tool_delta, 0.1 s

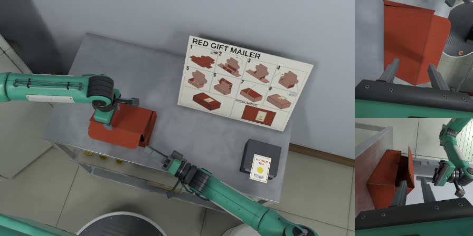R -92 1153 308, -86 -9 51, -9 -95 -31, 30. L -214 1106 409, 0 100 -2, -27 -2 -96, 64. Base. Camera 1263, 1 94 35, 100 -1 0

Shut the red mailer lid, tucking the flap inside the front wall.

R500500502500500500500 L500500500 B500500500
